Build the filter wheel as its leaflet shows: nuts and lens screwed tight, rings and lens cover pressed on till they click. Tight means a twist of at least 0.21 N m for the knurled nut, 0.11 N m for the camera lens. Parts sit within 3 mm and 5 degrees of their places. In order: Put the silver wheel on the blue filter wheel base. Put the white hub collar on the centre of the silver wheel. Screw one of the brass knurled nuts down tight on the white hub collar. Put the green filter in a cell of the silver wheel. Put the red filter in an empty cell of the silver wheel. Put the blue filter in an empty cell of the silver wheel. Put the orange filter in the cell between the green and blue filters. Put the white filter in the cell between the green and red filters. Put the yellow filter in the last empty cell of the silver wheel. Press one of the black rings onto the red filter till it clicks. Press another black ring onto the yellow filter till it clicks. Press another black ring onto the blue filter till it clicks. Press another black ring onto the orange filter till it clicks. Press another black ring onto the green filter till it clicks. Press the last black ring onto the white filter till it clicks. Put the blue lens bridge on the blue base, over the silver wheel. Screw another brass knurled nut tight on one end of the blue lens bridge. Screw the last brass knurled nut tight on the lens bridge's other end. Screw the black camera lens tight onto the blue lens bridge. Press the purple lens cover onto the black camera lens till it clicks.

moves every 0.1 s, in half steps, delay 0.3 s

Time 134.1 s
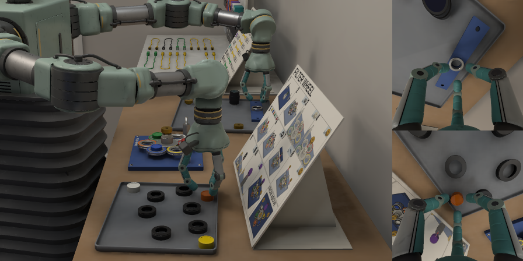C519 R507633538500600500453500588038t500473647i523513647m476513646e445567505 L553627699500600500557500582037t500527647i523487646m478487646e483561715

R497510499
R497506499
hold
hold
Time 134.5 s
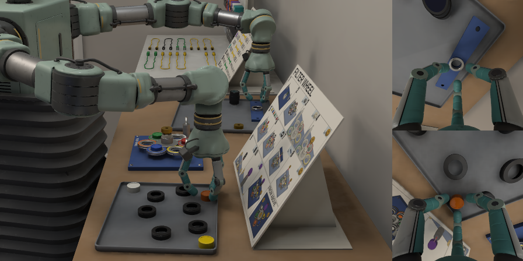C519 R507636538500600500453500588038t500473647i523513647m476513646e445569506 L553627699500600500557500582037t500527647i523487646m478487646e483561715

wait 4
R498496501
hold
hold
Rt500505500i495497500m504498500
hold
Rt500505500m504498500
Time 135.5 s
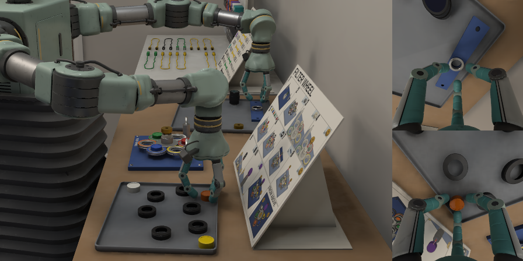C519 R507637538500600500453500588038t500473647i523513647m476513646e445569506 L553627699500600500557500582037t500527647i523487646m478487646e483561715

Rt500505500i495497500m504498500
Rt500505500i495497500m504498500
Rt500501500i499499500m501500500
Rt500504498i495497497m505497498
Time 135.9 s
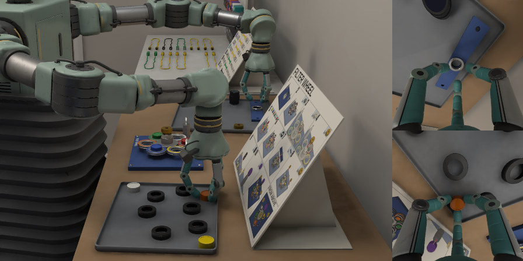C519 R507637538500600500453500588027t500479647i518510647m480511647e445569506 L553627699500600500557500582037t500527647i523487646m478487646e483561715

Rt500508496i490494494m510494495
Rt500511495i487493493m513492493
hold
Rt500509496m512493494
hold
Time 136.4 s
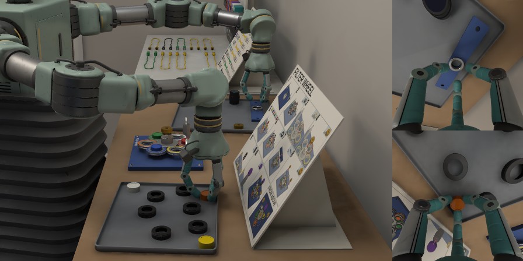C519 R507637538500600500453500588025t500480647i517510646m481511647e445569506 L553627699500600500557500582037t500527647i523487646m478487646e483561715

R497492499
R497484499
R489474505499498498500
R479468517499494498500
R461470535500490500500
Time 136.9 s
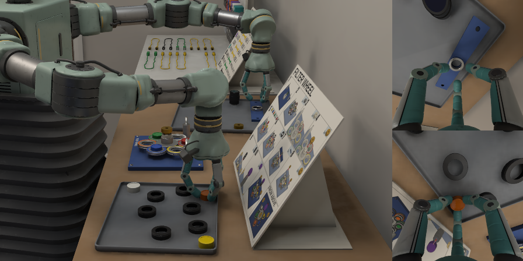C519 R507636538500600500453500588024t500480646i517510646m481511646e445569506 L553627699500600500557500582037t500527647i523487646m478487646e483561715

R443478552500486500500
R426486567500480500500
R414494580502476499500
R408496585503474501500
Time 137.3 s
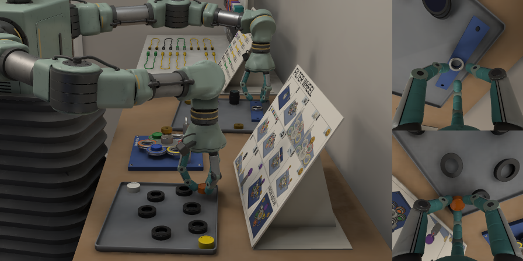C519 R504632542500600499450501586024t500480646i517510646m481511646e443566504 L553627699500600500557500582037t500527647i523487646m478487646e483561715

R406498590501474502500
R407498592501474502500
R409498596500472500500
R412494599500472500500
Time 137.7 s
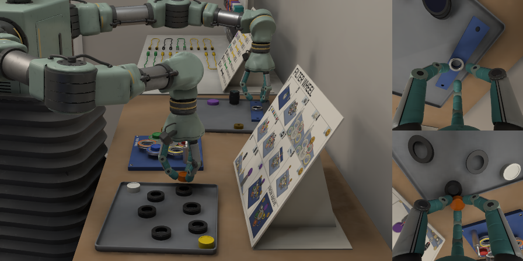C519 R491631555501600500439501579024t500480646i517510646m481511646e442567503 L553627699500600500557500582037t500527647i523487646m478487646e483561715

R416488601500472500500
R424480604501474502500
R432476607501474502500
R445476611501476502500
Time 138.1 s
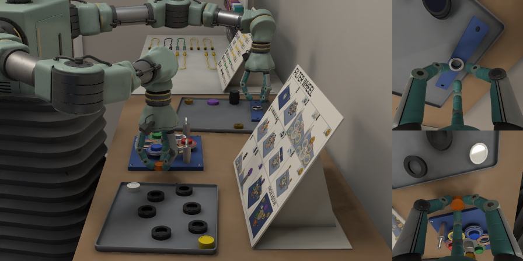C519 R476631571501600500427501568024t500480646i517510646m481511646e448568509 L553627699500600500557500582037t500527647i523487646m478487646e483561715

R461478612500478500500
R482480604
R500480591500492500500
R513482572
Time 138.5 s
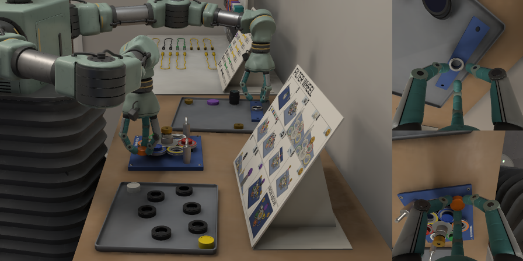C519 R466628589501600500418501557024t500480646i517510646m481511646e458567522 L553627699500600500557500582037t500527647i523487646m478487646e483561715

R517486552503498501500
R513492531
hold
hold
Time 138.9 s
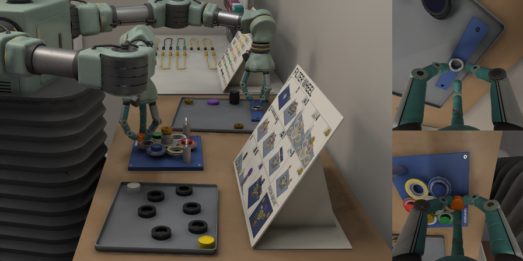C519 R467624605501600499415501553024t500480646i517510646m481511646e465566536 L553628700500600500557500582037t500527647i523487646m478487646e483561715

R498496501
hold
hold
R501510497
